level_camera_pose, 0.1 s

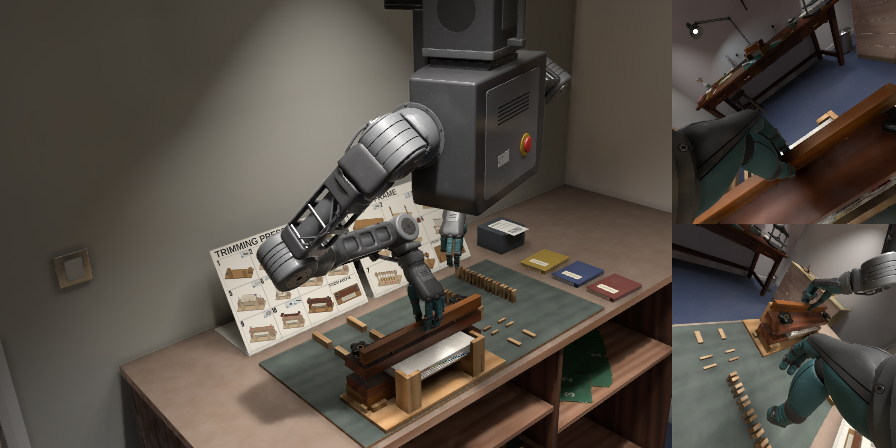R 281 884 1811, 0 100 0, -35 0 -94, 58, tips 15 10 124, 24 83 125, 7 83 125, -10 40 66. L 151 882 1470, -2 100 0, -58 -1 82, 12, tips 16 -35 126, 22 -62 127, 4 -62 126, -10 -40 66. Base. Camera 1059, -2 39 92, 100 6 0
R570721703500600500465500406058t500500500i500500500m500500500r500500500 L538721618498600500442499582012t500500500i500500500m500500500r500500500 B500500500

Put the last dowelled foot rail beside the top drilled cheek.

Ri500501500 L538722617498600500442499582000t502465485i499515495m501516493r500500499
